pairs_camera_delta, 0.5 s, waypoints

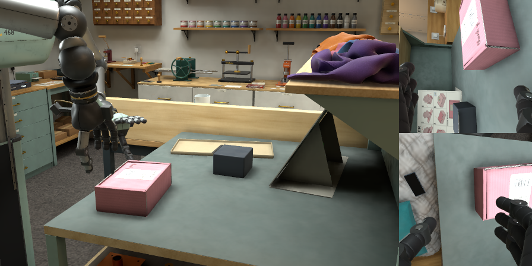R -246 52 980, 6 87 49, 21 -49 85, 80, tips 0 -49 145, 23 48 147, 0 48 147, -23 48 147. L -220 25 1368, 59 47 -66, -20 88 44, 126, tips 0 76 144, 23 -74 147, 0 -74 146, -23 -74 147. Base. Camera 1352, 0 -96 -26

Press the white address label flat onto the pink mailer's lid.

R: position x=+2 y=+0 z=+1 rotation rx=+0.0 ry=+0.0 rz=+0.1 grip=+42 thumb thumb_x=+0 thumb_y=-22 thumb_z=+1 index index_x=+0 index_y=+22 index_z=+0 middle middle_x=+0 middle_y=+22 middle_z=+0 ring ring_x=+0 ring_y=+22 ring_z=+0 | L: position x=-1 y=+0 z=+1 rotation rx=-0.1 ry=+0.0 rz=+0.1 thumb thumb_x=+0 thumb_y=+0 thumb_z=+0 index index_x=+0 index_y=+0 index_z=+0 middle middle_x=+0 middle_y=+0 middle_z=+0 ring ring_x=+0 ring_y=+0 ring_z=+0 | base forward=+0 left=+0 turn_left=+0.0
